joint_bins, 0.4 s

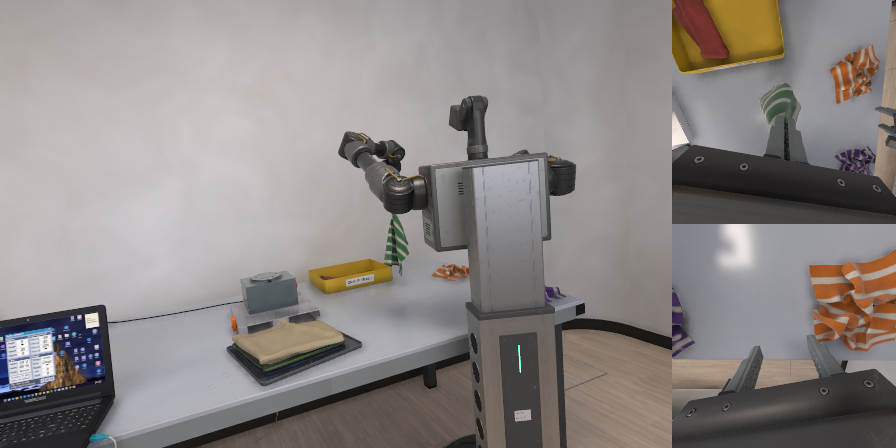R joints 100 13 -125 85 -58 12 38, 572 -153 117, 0 0 -100, 82 57 0, 62. L joints 125 23 -117 92 -74 26 -25, 578 215 359, 11 0 -99, -2 -100 0, 3. Torso joints 762. Base. Camera -1228 448 545, 99 2 -12, 1 -99 -11

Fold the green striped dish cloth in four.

128 128 128 127 128 128 128 143 139 116 132 161 141 146 178 7 128 128 128 128
